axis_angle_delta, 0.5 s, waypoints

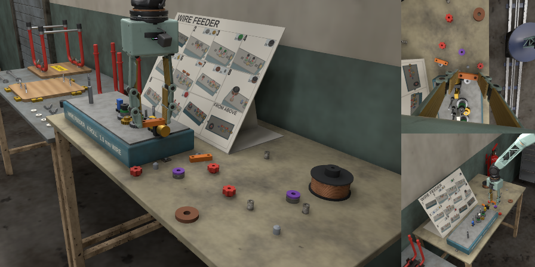R 786 169 971, -1 0 -100, -98 20 1, 63. Base. Camera 309 -644 1308, 57 73 -38, 79 -61 1

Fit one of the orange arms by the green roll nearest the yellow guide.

position: 2.6 4.8 1.3; rotation: 0.02 -0.01 1.00 33.7; gripper: 5.3
